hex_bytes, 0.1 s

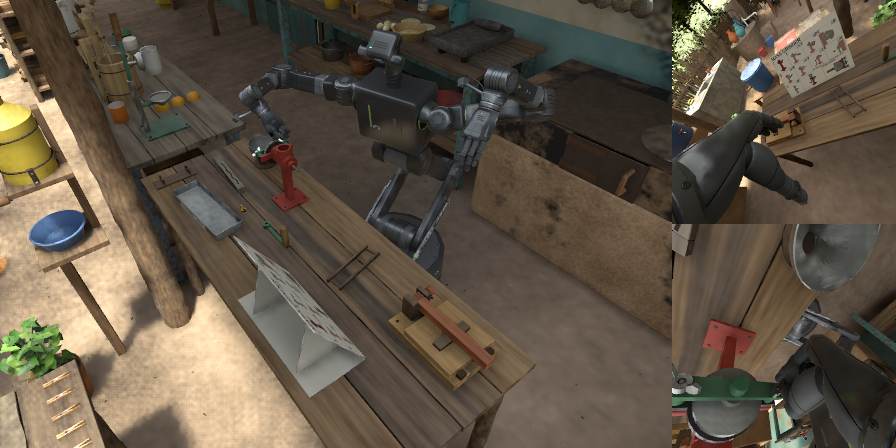R -255 985 1571, 59 34 -73, 13 86 50, 0, tips 21 44 80, 18 46 124, 6 44 75, -10 40 66, -22 39 60. L 348 774 1130, 0 100 0, 62 0 78, 96, tips 15 12 123, 21 -106 124, 4 -106 125, -13 -107 122, -28 -104 102. Base. Camera 1171, -3 67 74, 100 5 0

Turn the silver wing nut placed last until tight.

7B67C67E3800800800FFF8008008007FD80F806800800800800800800800800800800800800800800800000800800800800800800800800800800800800800800800800800800
